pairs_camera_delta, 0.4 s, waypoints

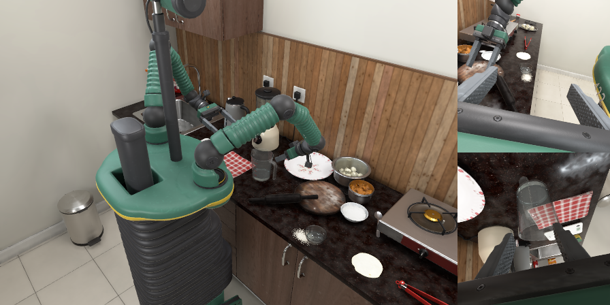R 269 22 1652, -41 25 88, -81 34 -47, 60. L -19 -125 1599, 67 62 -42, -72 40 -57, 110. Base. Camera 2016, -2 -83 -56

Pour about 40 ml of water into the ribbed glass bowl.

R: position x=-5 y=+7 z=+36 rotation rx=-0.8 ry=-5.7 rz=-4.1 | L: position x=+0 y=+0 z=+0 rotation rx=+0.0 ry=+0.1 rz=+0.0 | base forward=+0 left=+0 turn_left=+0.0
